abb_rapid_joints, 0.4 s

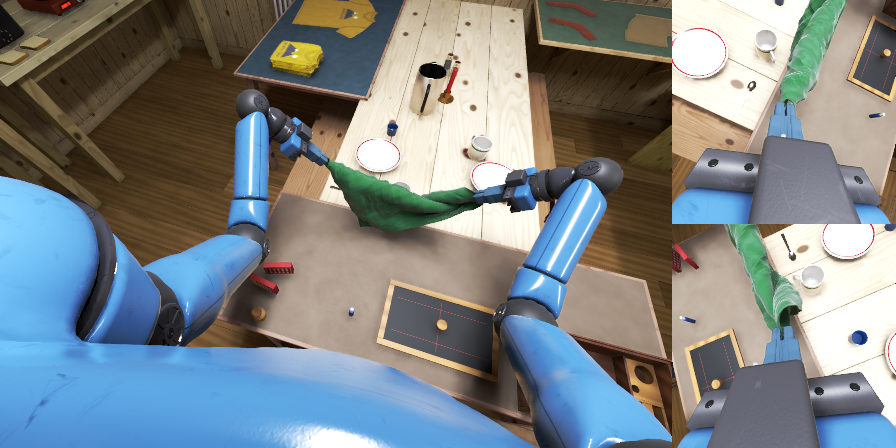R joints 15 32 85 45 -111 -72, 620 -206 277, 16 65 -74, 97 -24 0, 3. L joints 17 32 86 46 -110 -71, 620 225 280, 19 -64 -74, -96 -28 0, 1. Torso joints 723. Base. Camera 95 20 867, 49 15 -86, 29 -96 0
T_ROB_R: MoveAbsJ [15.0,31.9,85.0,45.5,-110.6,-72.2], vmax, fine, tool0;
T_ROB_R: g_MoveTo 2.9;
T_ROB_L: MoveAbsJ [17.0,31.7,86.0,45.5,-110.4,-71.0], vmax, fine, tool0;
T_ROB_L: g_MoveTo 1.0;
Set_torso [723.1];
Set_base [0.0,0.0,0.0];

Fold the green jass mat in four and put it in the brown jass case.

T_ROB_R: MoveAbsJ [19.3,20.8,92.2,45.5,-110.8,-78.7], vmax, fine, tool0;
T_ROB_R: g_MoveTo 5.8;
T_ROB_L: MoveAbsJ [18.1,19.9,96.4,45.5,-110.6,-72.8], vmax, fine, tool0;
T_ROB_L: g_MoveTo 0.2;
